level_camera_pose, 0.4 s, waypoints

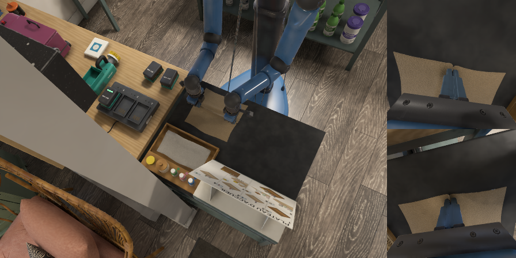R -179 1414 745, 0 100 0, 52 0 86, 2. L 5 1414 634, 0 100 0, -51 0 -86, 2. Base. Camera 2278, -13 91 39, 99 14 0
R455854436500600500552500586002 L501854408500600500449500414002 B500500500

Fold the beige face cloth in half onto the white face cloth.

R455844436492599486551516585000 L501844408492599487449485415002
